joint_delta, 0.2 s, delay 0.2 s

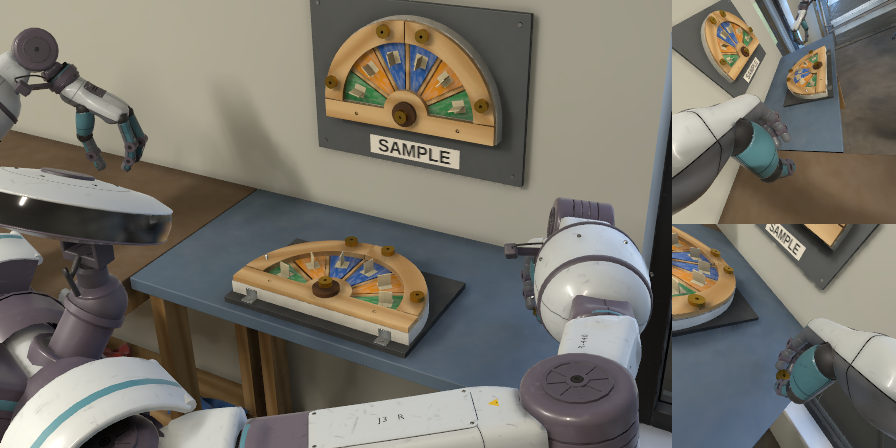R joints 136 41 -99 85 104 -50 -10, 886 -105 899, 2 3 -100, 62 79 3, 16, tips 21 39 153, 34 75 154, 9 77 154. L joints 150 106 -82 105 113 -90 -32, 471 635 1049, 1 1 -100, -79 61 0, 32, tips 22 -32 154, 34 -84 155, 9 -84 155. Torso joints 266. Camera -110 -924 1755, 51 72 -48, 80 -60 -5

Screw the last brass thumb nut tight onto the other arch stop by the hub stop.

R539461490570466504602485t501511497i499495498m500496498 L501500503500500498501501t500500500i500501501 T498
